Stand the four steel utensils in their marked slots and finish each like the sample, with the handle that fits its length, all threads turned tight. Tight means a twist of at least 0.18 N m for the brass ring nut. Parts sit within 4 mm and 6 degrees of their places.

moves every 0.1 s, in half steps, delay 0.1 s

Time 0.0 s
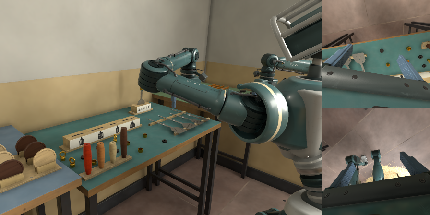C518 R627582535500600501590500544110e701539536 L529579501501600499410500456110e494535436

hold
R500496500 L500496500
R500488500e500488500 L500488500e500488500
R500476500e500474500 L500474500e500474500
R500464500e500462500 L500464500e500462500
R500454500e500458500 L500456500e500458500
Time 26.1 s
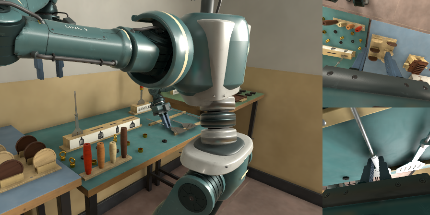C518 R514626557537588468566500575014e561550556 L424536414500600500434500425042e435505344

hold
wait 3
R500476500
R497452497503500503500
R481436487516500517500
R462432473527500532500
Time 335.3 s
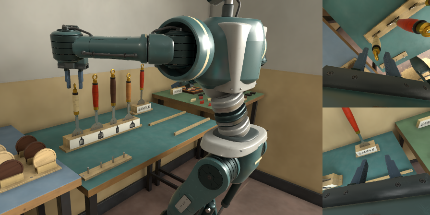C518 R522576601439548563572500570042e627529574 L411563496500600500600500498039e434514425

L500500500500614500500
L500500500500616500500
L500500500500618500500e499496498
L500500500500618500500
L500500500500618500500
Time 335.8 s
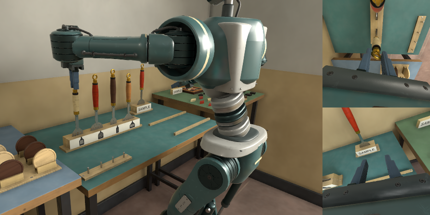C518 R522576601439548563572500570042e627529574 L411563496501600500552500414024e434514425

L500500500500618500500
L500500500500618500500e499496498
L501500502501618502500
L500500500500618500500
L500500500500618500500
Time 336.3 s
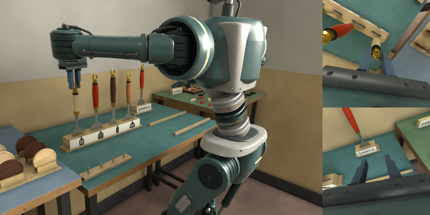C518 R522576601439548563572500570042e627529574 L411563496500600500447500415024e434514424

L500500500500618500500e498496501
L500500500500612500500
L500500500500584500500
L500500500500556500500
L500500500500542500500
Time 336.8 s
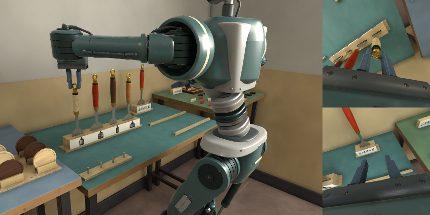C518 R522576601439548563572500570042e627529574 L411563496501600500400501499024e434514425

L500500500500540500500
L500500500500540500500
L500500500500544500500
L500500500500570500500e499494498
L500500500501600502500
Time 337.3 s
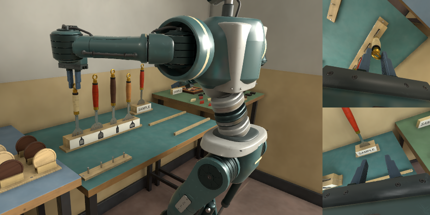C518 R522576601439548563572500570042e627529574 L411563496501600500408501539024e434514425

L500500500501614502500
L500500500500618500500
L500500500500618500500e498496501
L500500500500618500500
L500500500501618502500
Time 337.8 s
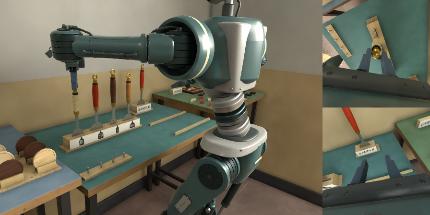C518 R522576601439548563572500570042e627529574 L411563496501600500485500599024e434514425

L500500500501618502500
L500500500500618500500e499496498
L500500500500610500500
L500500500500570500500
hold
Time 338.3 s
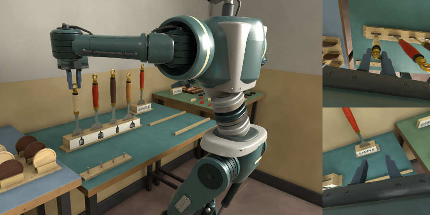C518 R522576601439548563572500570042e627529574 L411563496501600500580499559024e434513425

hold
L500500500500500500500
hold
L500500500500500500515
L500500500500496500500
L500500500500486500500
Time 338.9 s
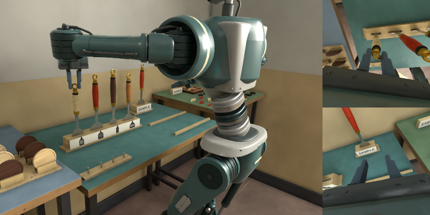C518 R522576601439548563572500570042e627529574 L411563496501600500586499550029e434513425

L500500500500446500500
L500500500500406500500e498498501
L500500500500386500500
L500500500500382500500
L500500500500382500500e498498501
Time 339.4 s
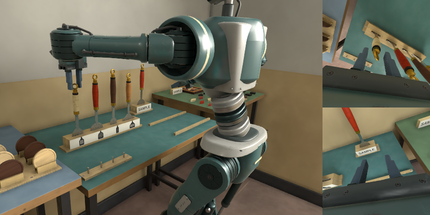C518 R522576601439548563572500570042e627529574 L411563496501600500532500595039e434513425

L500500500500382500500
L500500500500382500500
L502500499499382498500e499498498
L500500500499382498500
L500500500500382500500
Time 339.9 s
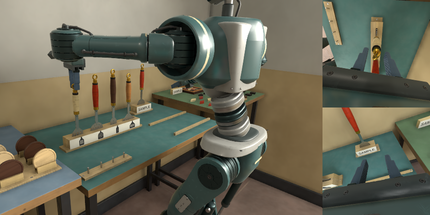C518 R522576601439548563572500570042e627529574 L411563496501600500430501571039e434514425

L500500500500384500500
L500500500500384500500e499498498
L500500500500382500500
L500500500500382500500
L500500500500382500500e499498498
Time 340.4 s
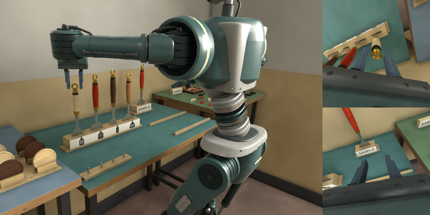C518 R522576601439548563572500570042e627529574 L411563496501600500405501469039e434514425

L500500500502382499500
L500500500502382499500
L500500500500382500500e498498501
L500500500500382500500
L500500500500382500500
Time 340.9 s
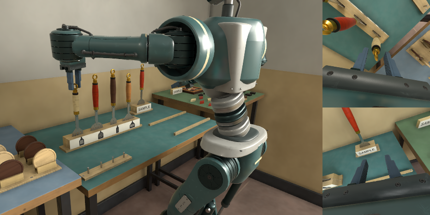C518 R522576601439548563572500570042e627529574 L411563496500600500485500401039e434514424

L500500500500382500500e498500501
L500500500502382499500
L500500500502382499500
L500500500500382500500e498498501
L500500500500382500500
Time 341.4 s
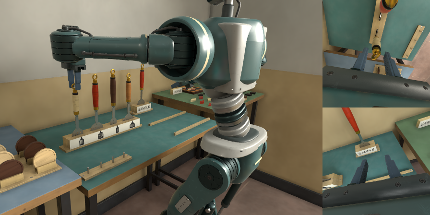C518 R522576601439548563572500570042e627529574 L411563496500600500582500443039e434514424

L500500500500392500500
L500500500500432500500
hold
L500500500500496500500
hold
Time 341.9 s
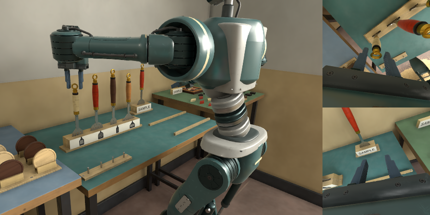C518 R522576601439548563572500570042e627529574 L411563496500600500600500502039e434514425

hold
L500500500500504500461
L500500500500514500500e498494496
L500500500502554499500
L500500500500596500500
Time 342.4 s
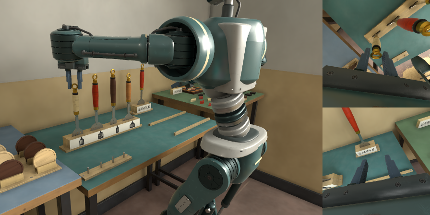C518 R522576601439548563572500570042e627529574 L411563496500600500600500493026e434514425

L500500500500614500500
L500500500500616500500e498496501
L500500500500618500500
L500500500500618500500
L500500500498618501500e499498503
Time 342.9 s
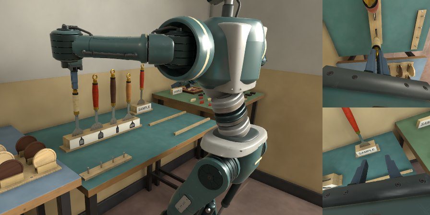C518 R522576601439548563572500570042e627529574 L411563496501600500542500409006e434514424

L500500500498618501500
L500500500500618500500
L499500498500618500500e498498501
L500500500500618500500
L500500500500612500500
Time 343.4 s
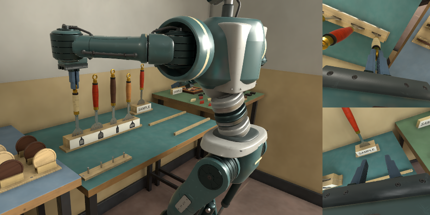C518 R522576601439548563572500570042e627529574 L411563496501600500438500422006e434514425

L500500500500586500500
L500500500500556500500
L500500500500542500500e499494498
L500500500500540500500
L500500500500538500500
